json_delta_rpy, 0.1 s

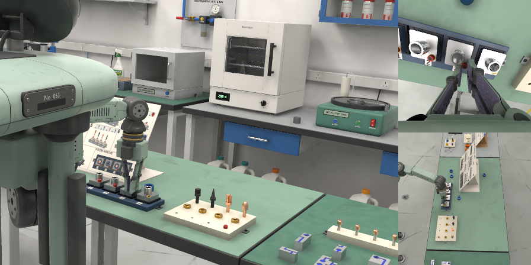R 766 65 56, -1 0 -100, 1 -100 0, 11. Base. Camera -605 -614 584, 92 31 -22, 34 -94 7

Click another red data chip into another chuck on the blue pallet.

{"arm": {"position": {"x": -0.1, "y": 0.1, "z": 0.5}, "rotation": {"roll": 0.1, "pitch": 0.2, "yaw": 0.0}, "grip": 0.17}}
